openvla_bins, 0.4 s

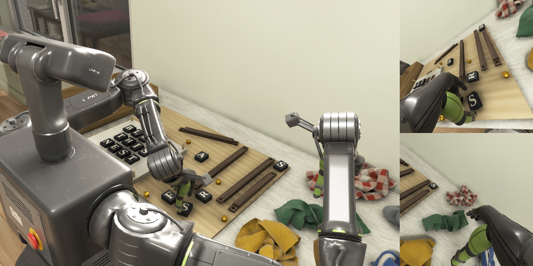R 307 117 808, -5 85 52, 66 -36 66, 96, tips 15 -12 123, 21 106 124, 4 106 125, -13 107 122, -28 104 102. L -42 193 967, -6 85 52, -37 47 -80, 35, tips 15 -12 124, 15 -81 125, 6 -43 74, -10 -40 66, -22 -39 59. Base. Camera 724, 5 -85 -52

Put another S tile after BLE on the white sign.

128 128 128 128 128 128 255 128 128 128 128 128 128 128 128 128 128 128 128 128 128 128 127 141 136 128 128 128 79 128 126 128 128 131 128 128 128 128 128 128 128 128 128 128 128 128 128
